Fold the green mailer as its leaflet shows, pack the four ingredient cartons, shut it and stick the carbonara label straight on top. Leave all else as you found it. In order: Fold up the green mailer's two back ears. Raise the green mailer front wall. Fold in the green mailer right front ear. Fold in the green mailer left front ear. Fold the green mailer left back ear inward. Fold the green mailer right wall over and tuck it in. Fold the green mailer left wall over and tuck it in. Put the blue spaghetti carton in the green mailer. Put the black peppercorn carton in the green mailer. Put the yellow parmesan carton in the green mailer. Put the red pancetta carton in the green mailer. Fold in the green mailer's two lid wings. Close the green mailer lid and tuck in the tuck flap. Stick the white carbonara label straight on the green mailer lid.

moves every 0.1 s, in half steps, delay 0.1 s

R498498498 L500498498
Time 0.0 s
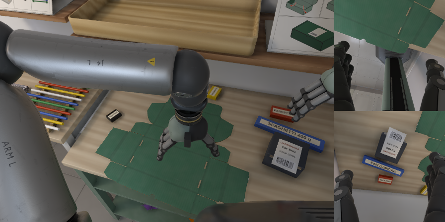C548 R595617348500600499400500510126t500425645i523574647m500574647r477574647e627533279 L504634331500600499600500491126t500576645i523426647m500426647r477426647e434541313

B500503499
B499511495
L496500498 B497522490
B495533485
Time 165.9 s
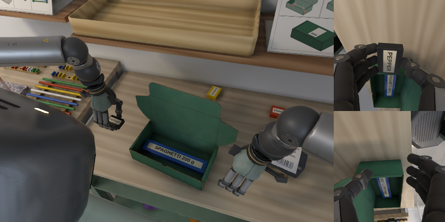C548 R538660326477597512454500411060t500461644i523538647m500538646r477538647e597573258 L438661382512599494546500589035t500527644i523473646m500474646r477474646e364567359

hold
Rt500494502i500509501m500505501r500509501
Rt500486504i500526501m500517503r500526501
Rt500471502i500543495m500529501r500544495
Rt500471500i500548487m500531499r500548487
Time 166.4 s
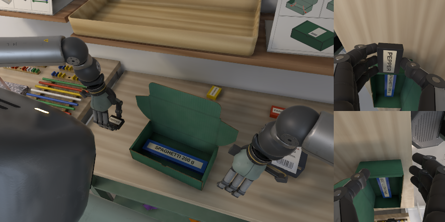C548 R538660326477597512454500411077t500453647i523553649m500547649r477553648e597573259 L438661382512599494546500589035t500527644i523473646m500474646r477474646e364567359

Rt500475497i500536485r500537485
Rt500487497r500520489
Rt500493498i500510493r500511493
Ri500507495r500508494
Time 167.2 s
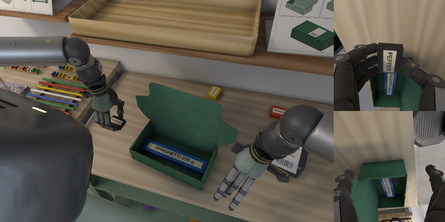C548 R542660327476596513448498415124t500428645i523603629m500570647r477602630e597573258 L441661381512599494546500589035t500527644i523473646m500474646r477474646e365567359

R590506534498542514500t500506501m500498501r500501499 L574498464e563488522
R599502534500542513500t500507502i500498502m500487503r500499501 L579498462e569486521
R597498530502538510500t500498499i500499500m500499499r500501499 L577498463e573490520
R593494535508534507500t500500499 L576498463
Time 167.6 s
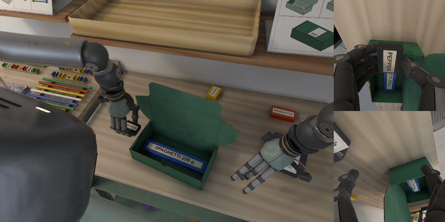C548 R564661336471594520423491436105t500436647i523602630m500559649r477601631e600579249 L459662373512599494546500589035t500527644i523473646m500474646r477474646e381564365

R584494545509532505500t500501499i500501499m500502498 L576498463
R563494566508528503500m500502499 L576500463
R538498584508526503500t500509501i500502498m500485501r500500499 L572504465
R510504594507524501500t500501499i500503497m500499500r500502498e491488568 L564520471
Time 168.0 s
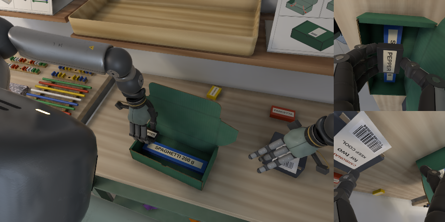C548 R578661347473591531413490452106t500437646i523600631m500561647r477601631e600580250 L474662366512599494546500589035t500527644i523473646m500474646r477474646e393564367

R487506598507522501500t500503500i500502498m500496501r500502498e486488576 L552542474
R471512597511522504500t500498499m500506499r500504496e487502572 L530562484
R463518594515522504500e487512563 L510572493
R457526590520522504500 L501564497
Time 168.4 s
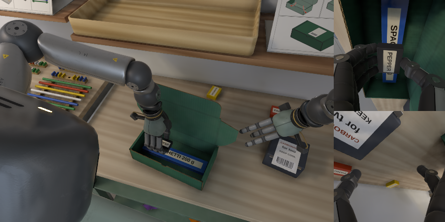C548 R577663368477589540406491467100t500439645i523599632m500557647r477600632e598579265 L484672362512599494546500589035t500527644i523473646m500474646r477474646e406569370

R454530587524522504500 L497550499e512528508
R451534581527522505500 L497534499
R446536579527522505500 L497524497t500485496i500508499m500509498r500509498
R442534581525522506500 L497512499t500495499i500503500m500503500r500503500
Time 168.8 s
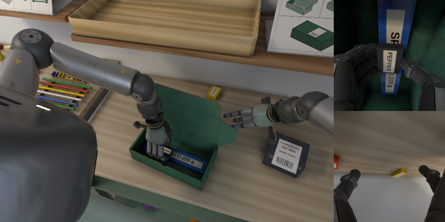C548 R568671388482580557402492481104t500438645i523599632m500560647r477599632e595584275 L484683362512599494546500589035t500527644i523473646m500474646r477474646e409575371

R441528582521520503500 Lt500501500i500499500m500499500r500499500
R444526585516520501500 L496504502
R445522587512518501500 Li500499500m500499500r500499500
R448514589507516501500e442524586 Lt500500499i500499500m500499500r500499500
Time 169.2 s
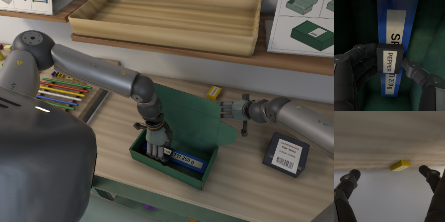C548 R557677407491571569400491495104t500438645i523599632m500560647r477599632e589593289 L484684362512599494546500589039t500529645i523472646m500472647r477473646e410576371

R455512593504516500500e431518589 L497496499t500502500i500497500m500497500r500497500
R463510596504516498500 L497480497t500506500i500494500m500494500r500494500
R469510591502516499500 L495464498t500507500
R475506575500514500500 L497454499t500505501i500497500m500497500
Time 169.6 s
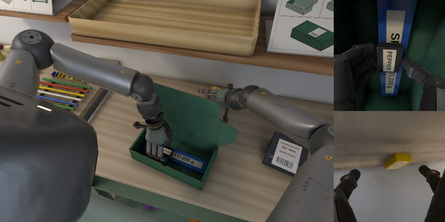C548 R549681428499569572401491507104t500438645i523599632m500560647r477599632e575598307 L484681362512599494546500589045t500532644i523468646m500468647r477469646e409576371

R485504553500510500500 L495452498r500499500
R493500527502504499500 L480434494
L462418493e449448484
L435434508
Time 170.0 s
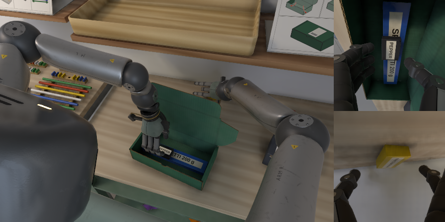C548 R547682438503569572401491513104t500438645i523599632m500560647r477599632e563602317 L481669362512599494546499589051t500536645i523466646m500467647r477467646e405569370

L412462525t500499500
L401486534
L398494537
L400496537e412506476
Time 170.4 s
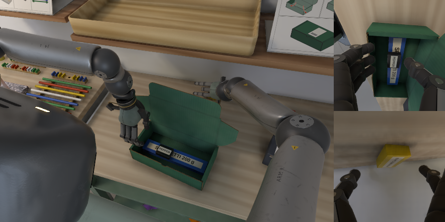C548 R547682438503569572401491512104t500438645i523599632m500560647r477599632e563602317 L462661367513599494546500589051t500535645i523466646m500467647r477467646e386564366

L404496535e421504472
L418494528
L437496522
L466498511
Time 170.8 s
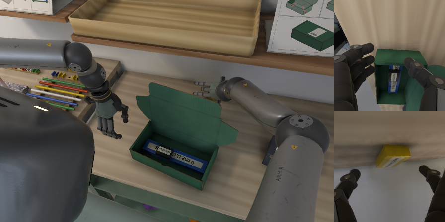C548 R547682438503569572401491512104t500438645i523599632m500560647r477599632e563603317 L443661375513599493546500589051t500535645i523466646m500467647r477467646e367566360

hold
hold
hold
hold
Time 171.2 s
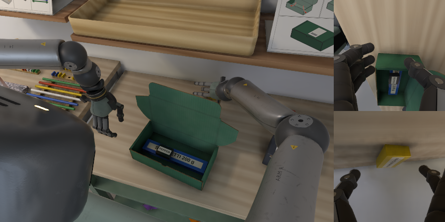C548 R547682438503569572401491513104t500438645i523599632m500560647r477599632e563603317 L440661376512599493546500589051t500535645i523466646m500467647r477467646e363566358

hold
R500496496
hold
R501496497
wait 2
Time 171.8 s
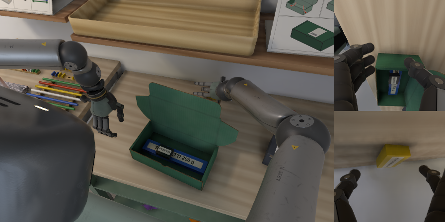C548 R547681438503569572401491513104t500438645i523599632m500560647r477599632e563602317 L440661376512599494546500589051t500535645i523466646m500467647r477467646e363566358

hold
R507516515498500501500
R511536530496498500500t500504500m500498500r500504497
R504540529t500507500m500495500
R501528522t500510500m500491500
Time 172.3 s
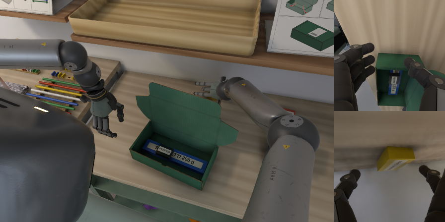C548 R548685441503570571401491512103t500439645i523599632m500560647r477599632e558606320 L440661375512599494546500589051t500535645i523466646m500467647r477467646e364566358

R501512508t500510500m500489500
Rt500509500m500488500
Rm500488500
Rt500508500m500488500
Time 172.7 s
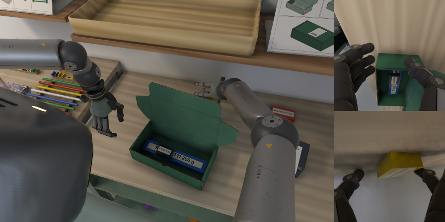C548 R549688444503570571401493512085t500446645i523599632m500549646r477603629e552609322 L440661375512599494546500589051t500535645i523466646m500467647r477467646e364566358

Rt500509500m500488500
Rt500510500m500488500
Rt500511500m500488500
Rt500511500m500490500
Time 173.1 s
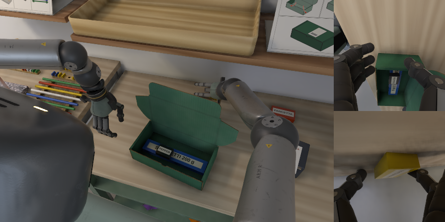C548 R549689445503570571401493512064t500452645i523599632m500534647r477603629e552609323 L440661376512599494546500589051t500535645i523466646m500467647r477467646e364566358

Rt500510500m500495500
Rt500511500m500496500
Rt500501500
Rt500508499i500502498m500486496r500497502
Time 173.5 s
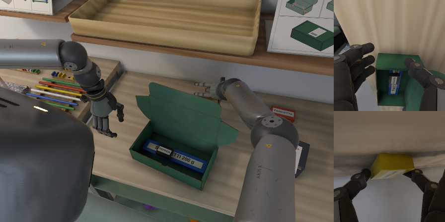C548 R549689445503570571401493512051t500459645i523599632m500528647r477603629e552609323 L440661376512599494546500589051t500535645i523466646m500467647r477467646e364566358

Rt500515498i500499501m500473491r500494505
Rt500522496i500495504m500467487r500494505
Rt500523495i500494505m500471488r500494505
Rt500526494i500493505m500471488r500494505
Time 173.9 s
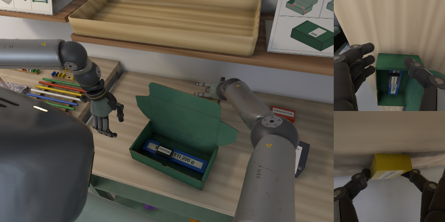C548 R549689445503570571401493512046t500459645i523597634m500523646r477598633e552609323 L440661376512599494546500589051t500535645i523466646m500467647r477467646e364566358

Rr500493505
Rt500525495i500496503r500493504
Rt500524495i500495503r500493504
Rr500493504
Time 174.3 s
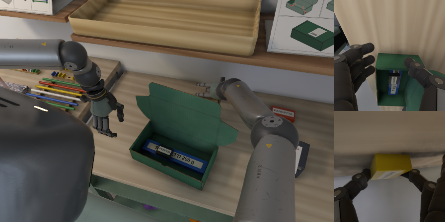C548 R549689445503570571401493512045t500460644i523591639m500522645r477590639e552609323 L440661376512599494546500589051t500535645i523466646m500467647r477467646e364566358

Ri500498501r500493504
R498500495i500497501r500493504
R499490489i500497502r500494503
R505478482
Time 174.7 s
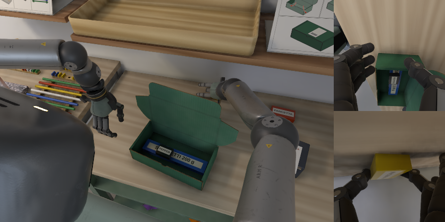C548 R548689444503570571401492512045t500460644i523586642m500522645r477582643e553608322 L440661376512599494546500589051t500535645i523466646m500467647r477467646e364566358

R511470480t500525495i500496502r500497501 L501498497
R509470481i500498501r500498501
R505478487
Ri500499500
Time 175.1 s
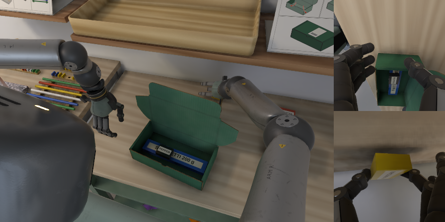C548 R550684441503570571401492512045t500460645i523582644m500523646r477578645e559605320 L440661376512599494546500589051t500535645i523466646m500467647r477467646e363566358

hold
hold
R503494477500492500500i500497501e519490489
R506488451500484500500e549478469
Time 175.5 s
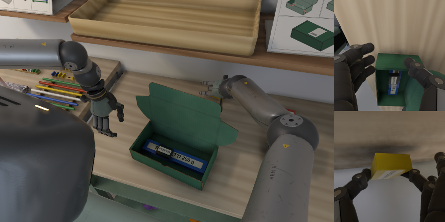C548 R550683441503570571401492512045t500460645i523581644m500523646r477578645e559604319 L440661376512599494546500589051t500535645i523466646m500467647r477467646e364566358

R515478423498474501500e574466446
R518476400498468501500
R525474390504472500500
R527478391512482501500
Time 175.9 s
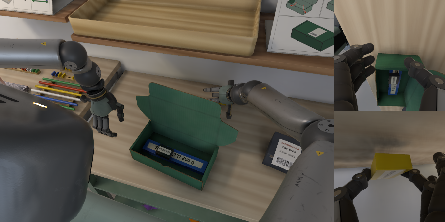C548 R552680426490571570400492495045t500460645i523579645m500523646r477578645e575597307 L440661376512599493546500589051t500535645i523466646m500467647r477467646e364566359

R533476395519494502500
R540474396520502504500
R546468402510502502500e551490395
R549462410499496498500e534472410
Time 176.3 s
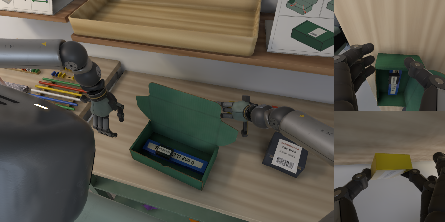C548 R559675403485563577401492488045t500460645i523578645m500523646r477578645e593597282 L440661376512599493546500589051t500535645i523466646m500467647r477467646e364566359

R549456420485486496500
R548458427473480493500
R543458436467476491500
R539462441467474491500
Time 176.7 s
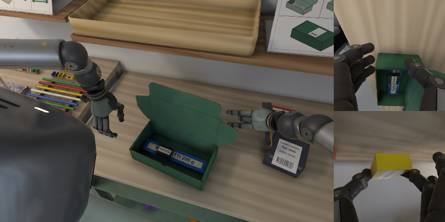C548 R569667385481569569402493480045t500460645i523578645m500523646r477578645e599589266 L440661376512599494546500589051t500535645i523466646m500467647r477467646e364566358

R534464439467474491500
R530466431469472490500
R526468418472468491500
R520472403476466491500e497466479
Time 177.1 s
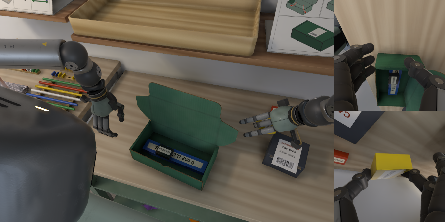C548 R577660371474584548408492463045t500460645i523578645m500523646r477578645e598581262 L440661376512599494546500589051t500535645i523466646m500467647r477467646e364566359

R507480396485466491500e501478460
R491488394493466494500e507504444
R465504404498466501500e509524443
R440516417502466504500e507532453
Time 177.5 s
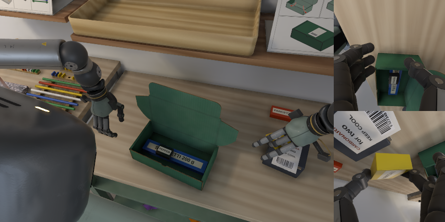C548 R578656349469590531419492441045t500460645i523578645m500523646r477578645e599578252 L440661376512599494546500589051t500535645i523466646m500467647r477467646e364566359

R419524442504468505500e505524472
R403526465506472508500
R393518483506476508500
R391510492505480506500
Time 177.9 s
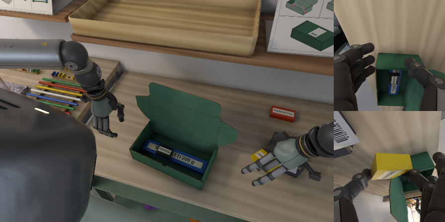C548 R561661336458587526436492424045t500460645i523578645m500523646r477578645e601584244 L440661376512599494546500589051t500535645i523466646m500467647r477467646e364566359

R389500502502484505500m500472489
R389496511502488505500e494482560
R391496521502492504500e491476572
R394500528502494504500e483480587
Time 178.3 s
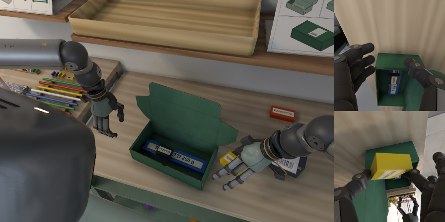C548 R534662337451584522447491416045t500461645i523578645m500523646r477578645e599581257 L440661376512599494546500589051t500535645i523466646m500467647r477467646e364566359

R398506537500494504500
R403508542501496506500
R418508537
R438506528502498504500
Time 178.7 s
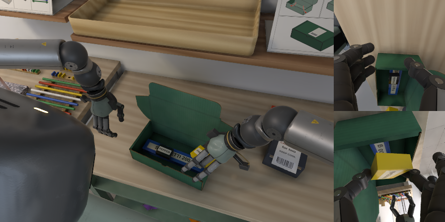C548 R515663345449583520450490414045t500461645i523578645m500523646r477578645e595580273 L440661376512599494546500589051t500535645i523466646m500467647r477467646e364566359

R465502516501498502500
hold
hold
hold
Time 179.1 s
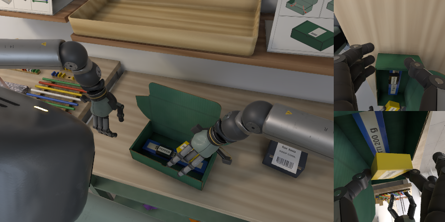C548 R506664349447583520451490414045t500461645i523578645m500523646r477578645e592580281 L440661376512599494546500589051t500535645i523466646m500467647r477467646e364566359

hold
hold
R500500500
hold
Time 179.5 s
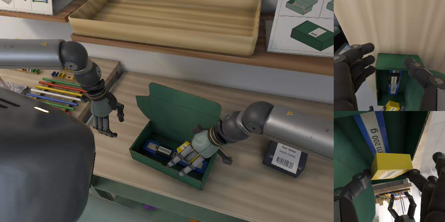C548 R506664349447583520451490414045t500461645i523578645m500523646r477578645e592580281 L440661376512599494546500589051t500535645i523466646m500467647r477467646e364566358

hold
hold
R494514505
R487532510e490510526
R489550509e489518529
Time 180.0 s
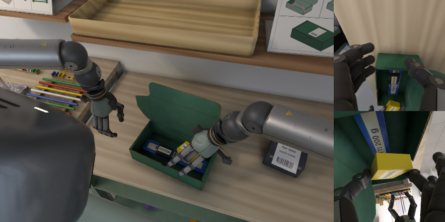C548 R506665350447583520451490414045t500461645i523578645m500523646r477578645e592581282 L440661376512599494546500589051t500535645i523466646m500467647r477467646e364566359

R493556508
R496550502
R499538498
R501528497
